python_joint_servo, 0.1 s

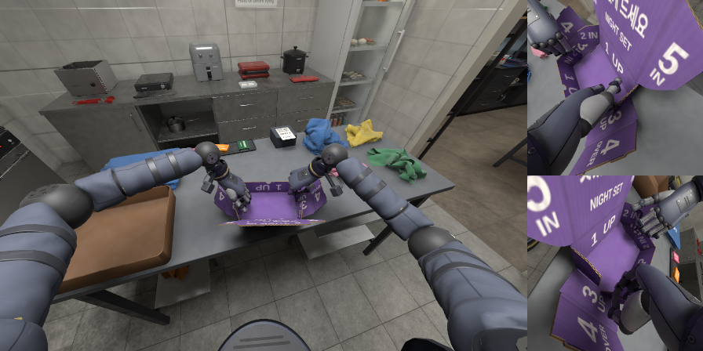R joints 46 36 -42 93 68 -81 -57, 564 -175 890, 24 -19 -95, 3 98 -19, 0, tips 17 39 106, 20 51 107, 7 44 69, -10 41 61, -22 40 55. L joints 76 30 -86 87 88 -71 -35, 531 94 892, 0 33 -94, -1 94 33, 0, tips 64 -96 79, 23 -81 105, 5 -84 111, -13 -78 106, -31 -69 91. Torso joints 704. Base. Camera 132 -5 1419, 72 -5 -70, -7 -100 0
right.servo_j([0.795, 0.620, -0.729, 1.615, 1.189, -1.410, -0.997])
right.gripper.move(0.000)
right.move_thumb(0.017, 0.039, 0.106)
right.move_index(0.020, 0.051, 0.107)
right.move_middle(0.007, 0.044, 0.069)
right.move_ring(-0.010, 0.041, 0.061)
right.move_little(-0.022, 0.040, 0.055)
left.servo_j([1.334, 0.530, -1.506, 1.511, 1.543, -1.243, -0.613])
left.gripper.move(0.000)
left.move_thumb(0.064, -0.096, 0.079)
left.move_index(0.023, -0.081, 0.105)
left.move_middle(0.005, -0.084, 0.111)
left.move_ring(-0.013, -0.078, 0.106)
left.move_little(-0.031, -0.069, 0.091)
torso.move(0.704)
base.move(0.000, 0.000, 0.000)

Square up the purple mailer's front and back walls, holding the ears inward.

right.servo_j([0.796, 0.621, -0.729, 1.615, 1.190, -1.411, -0.996])
right.move_thumb(0.018, 0.041, 0.105)
right.move_index(0.020, 0.049, 0.107)
right.move_middle(0.006, 0.044, 0.069)
right.move_little(-0.021, 0.040, 0.056)
left.servo_j([1.334, 0.528, -1.507, 1.509, 1.543, -1.244, -0.613])
left.move_thumb(0.064, -0.097, 0.079)
left.move_ring(-0.014, -0.078, 0.105)
left.move_little(-0.031, -0.069, 0.092)
